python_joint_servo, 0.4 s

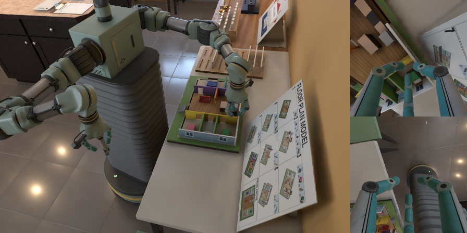R joints 113 93 -99 133 -126 126 21, 279 -430 211, 0 0 -100, -91 42 0, 44, tips 0 -30 147, 26 15 147, -26 15 147. L joints 87 6 -92 54 -126 104 23, 621 42 112, 2 2 -100, 99 13 2, 22, tips 0 20 146, 16 -9 146, -16 -10 146. Torso joints 388. Base. Camera 842 -789 928, -39 60 -70, 87 48 -8
right.servo_j([1.979, 1.626, -1.732, 2.323, -2.197, 2.203, 0.366])
right.gripper.move(0.044)
right.move_thumb(0.000, -0.030, 0.147)
right.move_index(0.026, 0.015, 0.147)
right.move_middle(-0.026, 0.015, 0.147)
left.servo_j([1.511, 0.106, -1.605, 0.940, -2.191, 1.816, 0.394])
left.gripper.move(0.022)
left.move_thumb(0.000, 0.020, 0.146)
left.move_index(0.016, -0.009, 0.146)
left.move_middle(-0.016, -0.010, 0.146)
torso.move(0.388)
base.move(0.000, 0.000, 0.000)

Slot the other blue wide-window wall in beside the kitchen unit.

right.servo_j([1.973, 1.631, -1.738, 2.306, -2.200, 2.194, 0.350])
right.move_index(0.025, 0.015, 0.147)
left.servo_j([1.510, 0.087, -1.609, 0.913, -2.191, 1.817, 0.385])
left.gripper.move(0.023)
left.move_thumb(0.000, 0.020, 0.147)
left.move_index(0.017, -0.010, 0.146)
base.move(-0.020, 0.101, -0.111)
